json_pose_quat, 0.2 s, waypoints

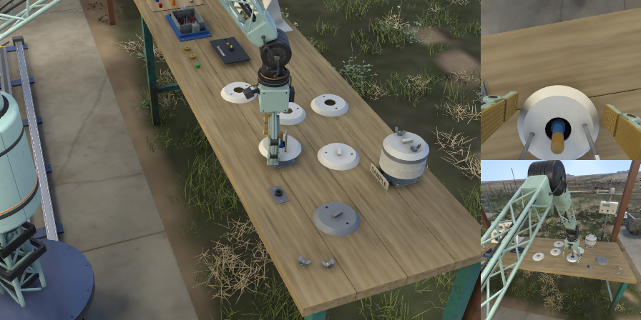R 524 -694 48, 1 0 -100, 83 55 0, 140. Base. Camera -789 -1374 1201, 66 40 -63, 52 -85 1
{"arm": {"position": [0.524, -0.694, 0.048], "rotation": [0.003, 0.472, 0.881, 0.000], "gripper": 0.140}, "base": [0.000, 0.000, 0.000]}

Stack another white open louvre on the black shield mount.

{"arm": {"position": [0.525, -0.693, 0.060], "rotation": [0.002, 0.473, 0.881, -0.001]}}
